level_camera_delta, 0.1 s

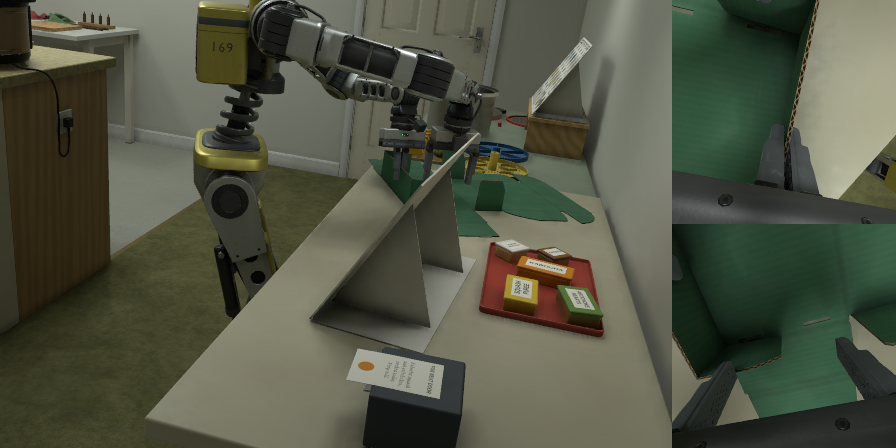R 319 457 1590, -3 100 0, 99 3 15, 97. L 212 490 1678, 4 98 -21, -99 0 -17, 3. Base. Camera 542, 4 36 93, 100 -10 0

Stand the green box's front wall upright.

R502507498500500497499 L500501500500500500497 B500500500
